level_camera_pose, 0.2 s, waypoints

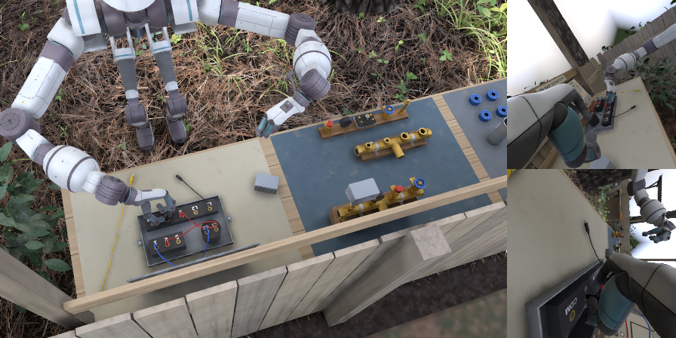R -216 1656 613, 48 68 -56, 73 4 68, 3, tips 24 40 134, 27 71 136, 9 56 79. L 137 1466 878, -31 91 -26, 66 40 64, 13, tips 24 -35 133, 26 -81 135, 8 -54 93. Base. Camera 1701, 6 89 45, 100 -6 0
R446914403548568444573504568003t500500500i500500500m500500500 L534866470469591474566540564013t500500500i500500500m500500500 B500500500

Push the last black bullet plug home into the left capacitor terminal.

R444913406548568444573504568014t500492500i499510499m500500507 L521873465466592482565537567013t501500500
